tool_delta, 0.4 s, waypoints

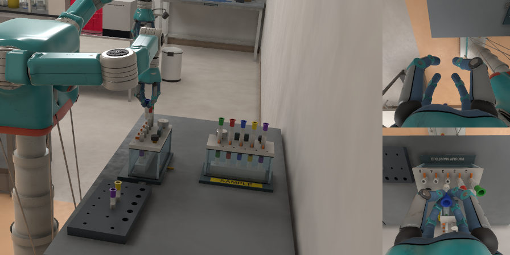R -105 504 1516, -1 100 0, 80 1 60, 9, tips 0 -11 122, 12 0 123, 0 11 123, -10 0 123. L -167 386 1989, -1 100 0, 59 0 -81, 36, tips 0 25 123, 25 0 123, 0 -25 123, -25 0 123. Base. Camera 1555, 3 36 93, 100 -8 0

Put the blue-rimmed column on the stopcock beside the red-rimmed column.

R503504515499500500491t500520487i470500477m500470478r530500477 L500500500500500500499t500500500i500500500m500500500r500500500 B500500500
